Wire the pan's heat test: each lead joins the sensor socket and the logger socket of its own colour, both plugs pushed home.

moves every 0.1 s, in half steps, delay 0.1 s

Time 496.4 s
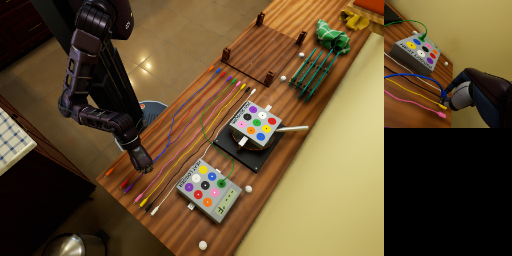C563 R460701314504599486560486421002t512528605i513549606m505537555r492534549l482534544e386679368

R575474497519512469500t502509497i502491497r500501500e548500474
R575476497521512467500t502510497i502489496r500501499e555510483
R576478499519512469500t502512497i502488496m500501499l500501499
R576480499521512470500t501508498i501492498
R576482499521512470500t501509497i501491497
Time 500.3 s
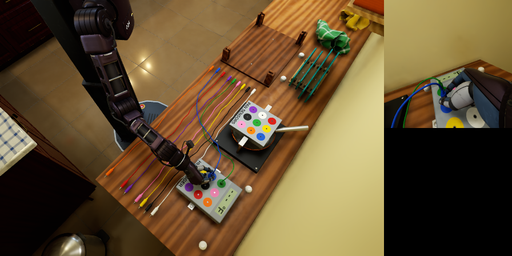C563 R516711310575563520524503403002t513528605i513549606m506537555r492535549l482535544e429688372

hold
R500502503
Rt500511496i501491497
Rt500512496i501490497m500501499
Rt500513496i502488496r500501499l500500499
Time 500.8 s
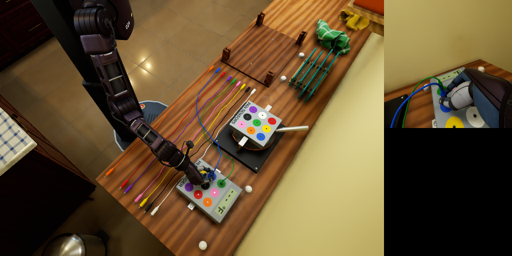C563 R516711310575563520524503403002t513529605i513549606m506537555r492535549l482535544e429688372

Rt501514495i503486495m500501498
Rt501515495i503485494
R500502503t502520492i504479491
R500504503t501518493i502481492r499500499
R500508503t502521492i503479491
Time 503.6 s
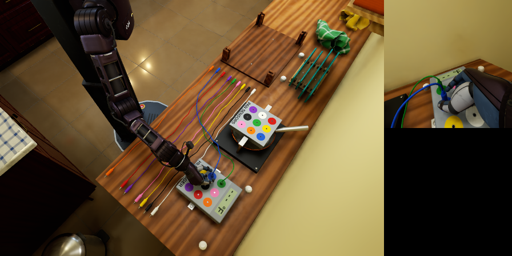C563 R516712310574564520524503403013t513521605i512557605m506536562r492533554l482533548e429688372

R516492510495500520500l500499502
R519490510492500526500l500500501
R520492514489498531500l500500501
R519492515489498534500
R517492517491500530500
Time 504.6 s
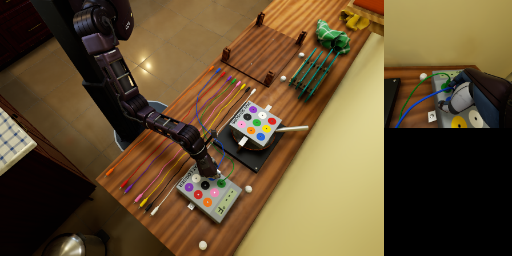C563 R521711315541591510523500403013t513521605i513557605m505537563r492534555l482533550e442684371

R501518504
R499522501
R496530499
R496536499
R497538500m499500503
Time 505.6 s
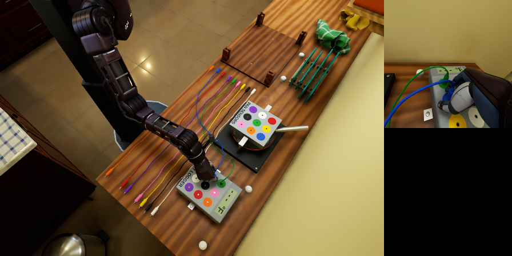C563 R519716313541591510523500403013t513521605i513557605m505536558r492534555l482533550e441684371

Rm500501507
Rm500501508
R514510508m500501509
R514494508501498501500
R514478508m499502510
R514470505
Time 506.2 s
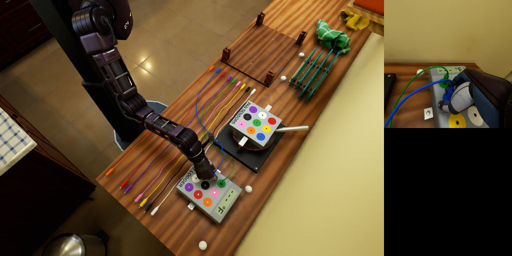C563 R519714314541591510523500403013t513521605i513557605m505536564r492534555l482533550e441684371

R513472507
R516486512m500501505
R517498514m500501503
R516506512m500500501
R511514508m500500499
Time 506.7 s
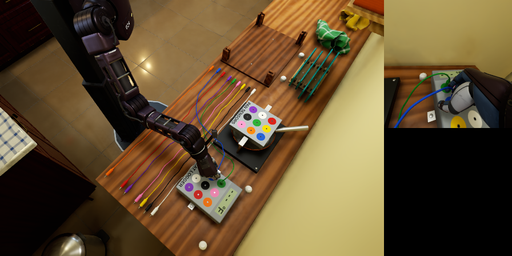C563 R522710315541591510523501403014t513521605i513557605m505538570r492534555l482533550e443683371

R507522504m500500499
R503528503m500499499
R499534501m500500499
R499540501m500500499
R499542501m500499500
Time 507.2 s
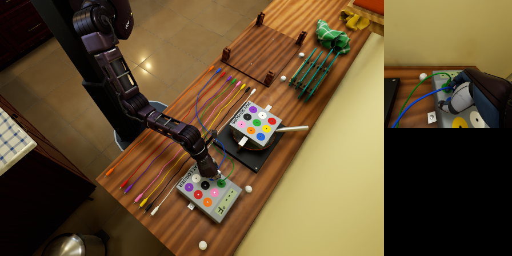C563 R522712314542591509524499403013t513521605i513556605m505537561r492534555l482533550e443683371

R501540504m500499502
hold
Rm500500507
Rm500499508
Rm499499509
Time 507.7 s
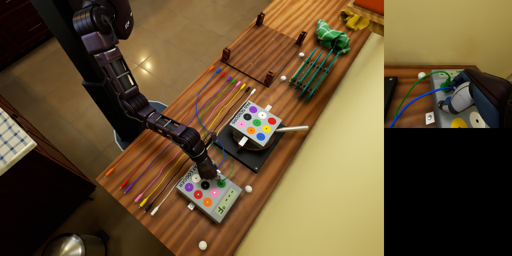C563 R521713313541591509524499403013t513521605i513556605m506537554r492534555l482533550e443683370

Rm499499510
Rm499499511
Rm499500512
R502534507m499500512
R500538503m499501513
Rm500501514
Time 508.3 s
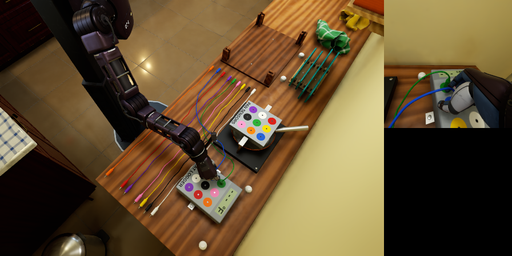C563 R521714312541591509524499403012t513521605i513557605m505536556r492534555l482533550e442683370

R510524507m500502513
R514518511m500503513
hold
Rt500501500m500503508
Rm500501506
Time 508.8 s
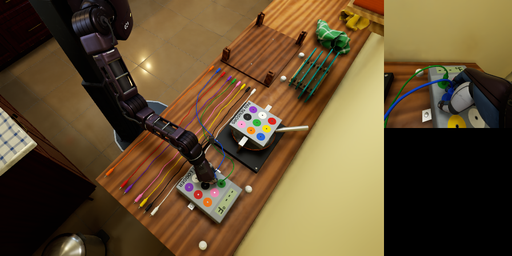C563 R519717312541591510523500403013t513521605i513557605m505537569r492534555l482533550e442683370

R514508511m500500505
R514488511m500499503
R514468511m500499500
R514458511
R510468513m501498496
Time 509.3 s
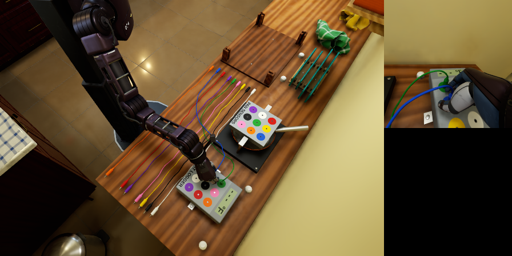C563 R521712312541591511524501403013t513522605i513556605m505538571r492534555l482533550e442683370

R509484517m501498496
R510498518m501498495e501500501
R507510515m500498495
R502518510m500498494
R499524504m500498495
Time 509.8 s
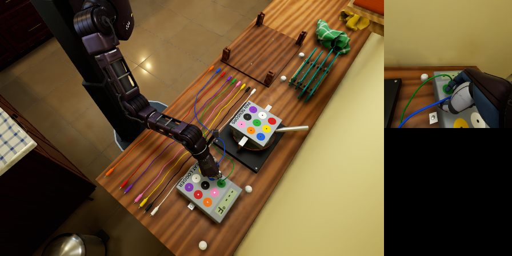C563 R523711315541591510524500403013t513522605i513556605m505538565r492534555l482533550e443683370

R496528499
R494530494m500498498
R493538493r500500502
R496538496m499499501
R497538500r500500503
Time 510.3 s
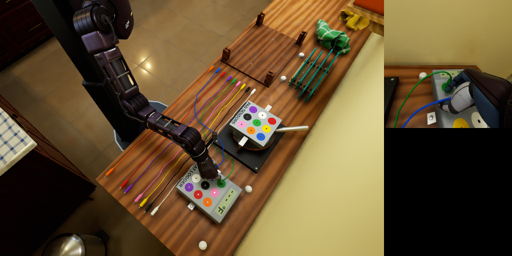C563 R522714313541591509524499403011t513522605i513556605m506535557r492533552l482533550e443682370

R499538504m499500504
Rm499500505
Rm498500506r500500506
Rm498501507
Rm498501508r500500507
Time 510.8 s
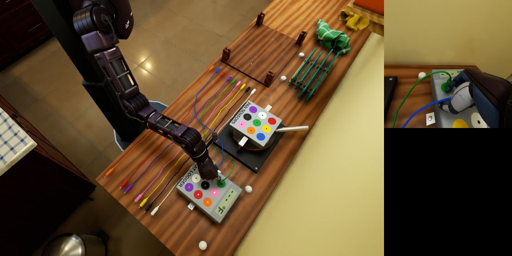C563 R522714313541591509524499403011t513522605i513556605m506535556r491533551l482533550e443682369

Rm499501509r500501507
Rr500501507
Rm499501510r500501507
R501540504m498501510r500501508
R504542504m498502510
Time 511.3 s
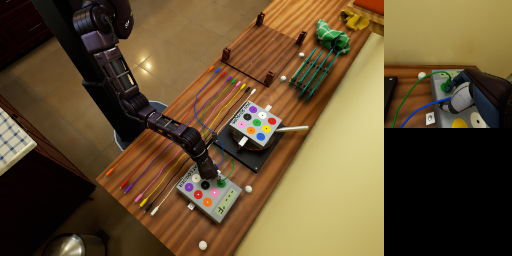C563 R522714313541591509523499403011t513522605i513557605m506535558r491533553l482533550e443682369

R504544504m498502511r500502509
R501542504m499503510
hold
Rm500504510r500501506
Rm500504510
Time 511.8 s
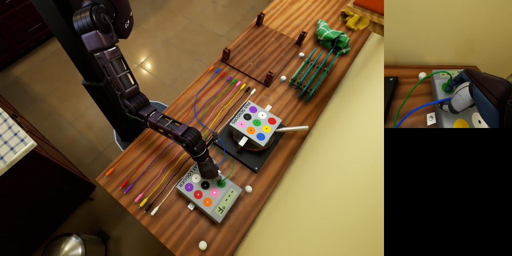C563 R522714313541591508523498403012t513522605i513557606m505536562r491534557l482533550e444682370

hold
R500532503
R501508501
R496488496r500499502
R487474485501498499500r501499501
R471466481496494504500m500500502r500499497
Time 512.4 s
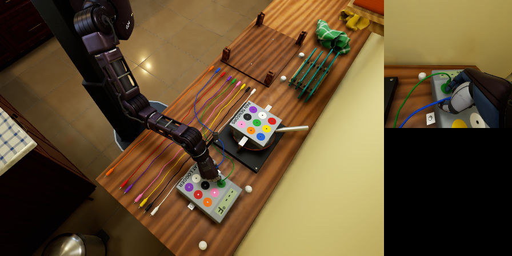C563 R521711311540591510524500403014t513522605i513557605m504539570r492534561l482533550e442682368

R456468485490490513500m500498495r500500495
R446480490486486520500m501497492
R438494490484484526500r500500498
R435504487482482527500t500503499i500497499r500500499
R435508490482482527500t501508498i501492498m500500497r500500498l500500498
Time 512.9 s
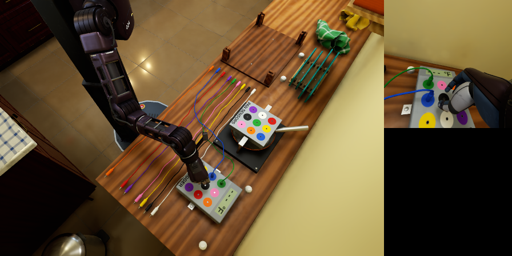C563 R507707307521598502536494407011t513522605i513556605m505537563r492534556l482533550e431681363

R433512491484482529500t500503499i500498499m500500499r500500499l500500499
R435512490484484529500t500506499i500495499m500500498r500500499l500500499
R435514490482484527500t500508498i501493498m500500497r500500497l500500498
R436516491482482527500t501510497i502491497l501500498
R435516490482482527500t499495502i499505502m500500502r500500501l500500501
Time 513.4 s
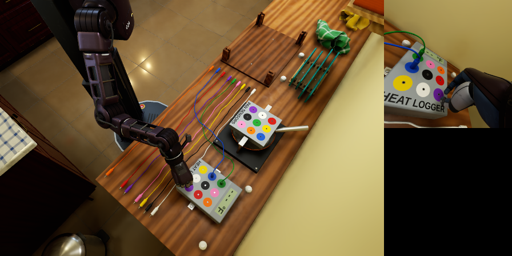C563 R488711304497599487553490416000t513533602i514545602m505537559r492534553l482533548e417679359

R435516490482484527500m500500502r500500502
R436516491482484527500e447482488
R436520491482482527500m500500501r500500501
R436520488482482527500
R436520488482484527500
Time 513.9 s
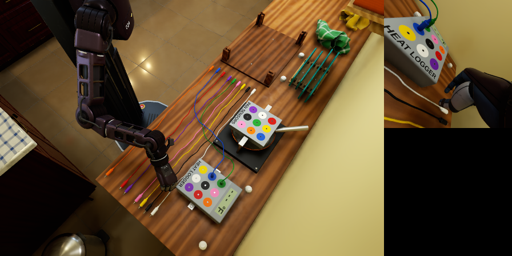C563 R470716300476592468568492427008t512525605i513554606m505537562r492534555l482533550e402675357

R438520487482484527500
R442520486482484527500
R446520484485486524500
R450520483489488520500
R460520481492492514500
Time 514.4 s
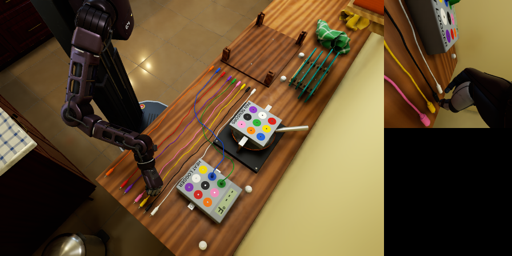C563 R454721295462579452578499438008t512525605i513554606m505537562r492534555l482533550e392671357

R470518479
R480514483
hold
hold
hold
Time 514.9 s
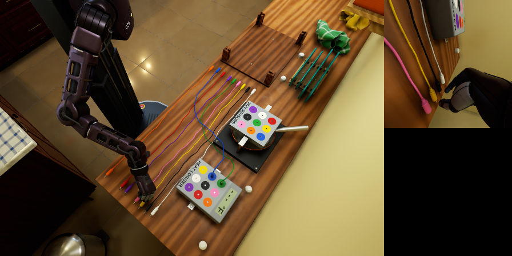C563 R450724291461577450579500439008t512525605i513554606m505537562r492534555l482533550e391671357

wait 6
R501500501
hold
hold
R500514497499500501500
R497530494496500501500
R497534494
R499528499
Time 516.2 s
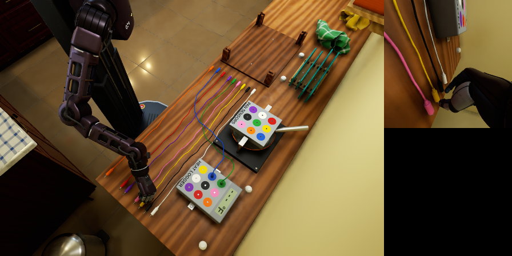C563 R449728290460576449579500439008t512525605i513554606m505537562r492534555l482533550e393673358

R500522503
R500518503
hold
hold
Rt501508500i501494500
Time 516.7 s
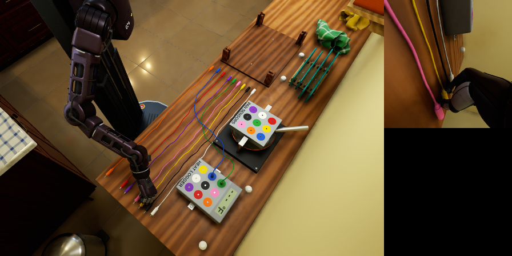C563 R449732290460576448579500439008t512525605i513554606m505537562r492534555l482533550e394675360

hold
Ri501493500
Rt501504499
Rt501508497i502491497m500500499
Rt501513495i502486495m500500497r500500498l501500498
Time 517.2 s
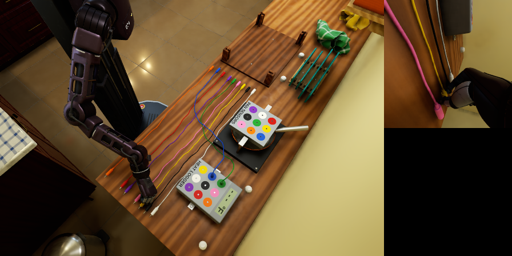C563 R449732290461576448579500439002t512529605i513551607m505537562r492534555l482533550e394675360

Rt502516494i503483493
R499494501m500500497r500500497
R499482501m500500497l501500498
R501468501t501513496i502486495r500500498
R503462503t501509497i502490497m500500497r500500498l500500498e488476483
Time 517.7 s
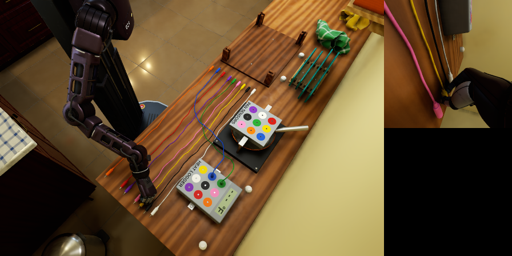C563 R449730290460576449579500439001t512530605i513550606m505537558r492534552l483533547e393674359

R500472503t501508498i502491498r500500498l500500498e491480486
Rm500500498r500500498e497492494
Ri501491497r500501498l500501499
hold
R503496503
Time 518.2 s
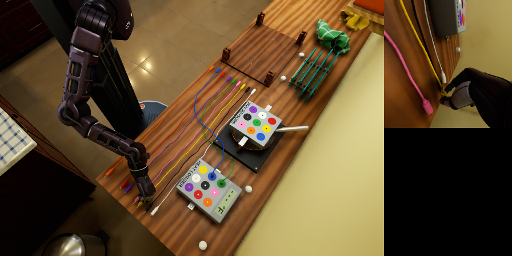C563 R449726290460576449579500439002t512529605i514550606m506537555r492534550l482534545e391671357

R513480507503502497500
R521462512506504491500
R526454514510506484500
R527454515515508479500
R530456515518510473500
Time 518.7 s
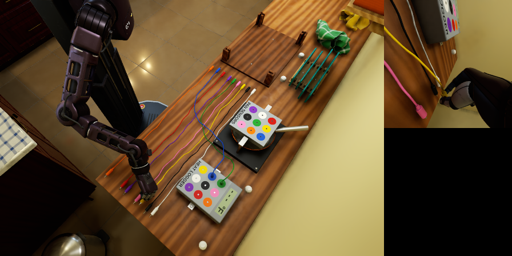C563 R453718292465582454577497436002t512529605i513550606m506537555r492534549l482534545e391669356

R531458516518512470500
R533458518519512469500
R534462519521512470500
R537464522521512470500
R537466522521512470500
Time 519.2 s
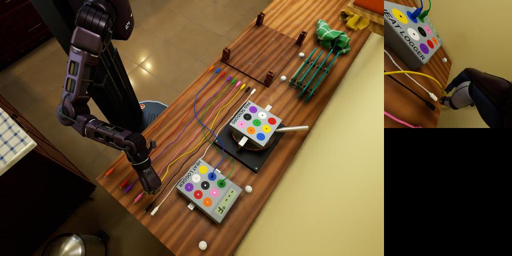C563 R463708297486595473567489427002t512529605i513550606m506537555r492534549l482534545e393670356

R539468523519512469500
R537472525519514469500
R539476526519514469500
R540480528521512470500
R543480528521512470500
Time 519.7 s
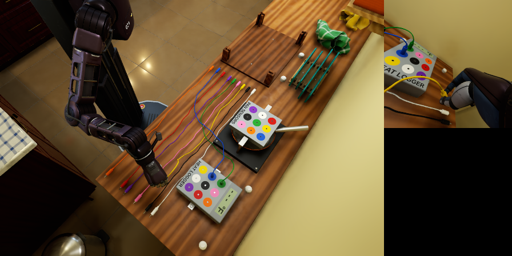C563 R473701304512599491554486417002t512529605i513550606m506537555r492534549l482534545e397676359

R544480526519512469500
R544484526519512469500
R544488526519512469500
R547492526519512469500
R549496525519512469500e529522522
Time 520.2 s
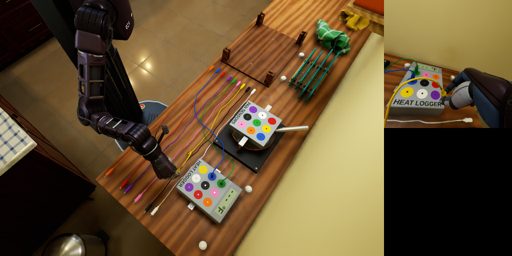C563 R486697311540591506541488410002t512529605i513550606m506537555r492534549l482534545e405683364

R548506522521512470500e530524526
R547514520521512470500
R544520518518512470500
R540526513516512471500
R537530511515510476500
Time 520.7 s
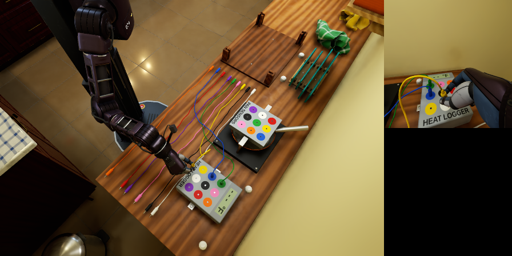C563 R499699316565575516528496404002t512529605i513550606m506537555r492534549l482534545e414689372

R533530509512508479500
R527530509507504487500
R520530508t502510497i501493498
R511518505500500500500
hold
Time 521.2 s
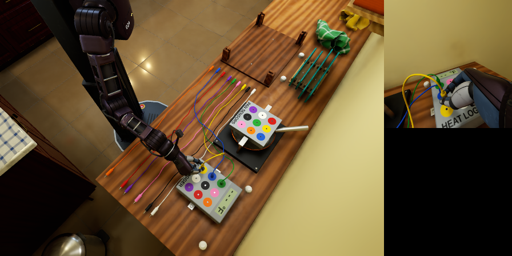C563 R507707318574565518524500403002t512529605i513550606m506537555r492534549l482534545e419692377

hold
hold
hold
hold
hold
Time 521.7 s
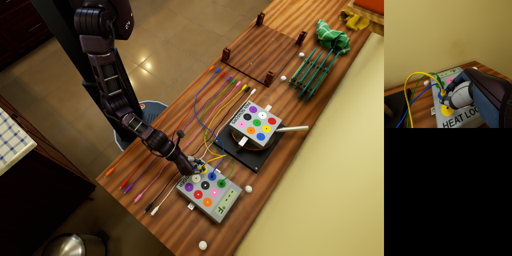C563 R507707318574565518524500403002t513530605i513551606m506537555r492534549l482534545e419692377

hold
hold
hold
hold
hold
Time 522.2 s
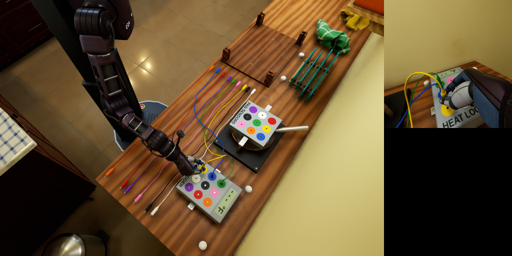C563 R507707318574565518524500403002t513530605i513551606m506537555r492534549l482534545e419692377

R499504501500500494500
R499508501500500492500
R497510503500500489500
R499508504500500489500
hold
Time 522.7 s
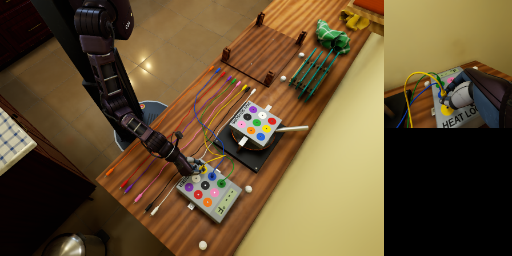C563 R506709318578560518524499403002t513530605i513551606m506537555r492534549l482534545e417693378

hold
R501500501499500499500
hold
hold
hold
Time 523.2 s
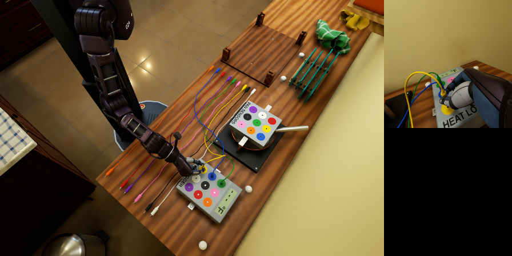C563 R507709318579558518524498403002t513530605i513551606m506537555r492534549l482534545e417693379

R500498503501500501500
R500500503
R500502503
R500506503
R500508503
R500506503
